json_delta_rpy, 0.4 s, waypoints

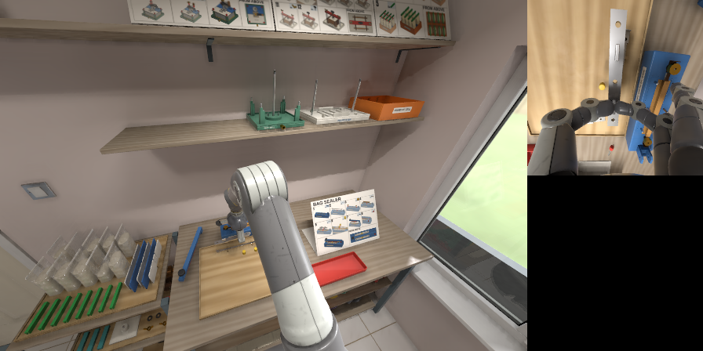R 651 75 133, 8 1 -100, 100 6 8, 0, tips 0 -13 157, 30 100 175, 0 9 159, -30 100 175. Base. Camera 26 131 886, 81 -25 -53, -29 -96 0

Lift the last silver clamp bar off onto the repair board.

{"arm": {"position": {"x": -79.5, "y": 46.4, "z": -13.6}, "rotation": {"roll": 0.1, "pitch": 0.0, "yaw": 2.3}, "thumb": {"thumb_x": 0.0, "thumb_y": 16.2, "thumb_z": -10.3}, "index": {"index_x": 0.0, "index_y": -0.3, "index_z": 0.2}, "middle": {"middle_x": 0.0, "middle_y": -25.3, "middle_z": -18.4}, "ring": {"ring_x": 0.0, "ring_y": -0.3, "ring_z": 0.1}}}
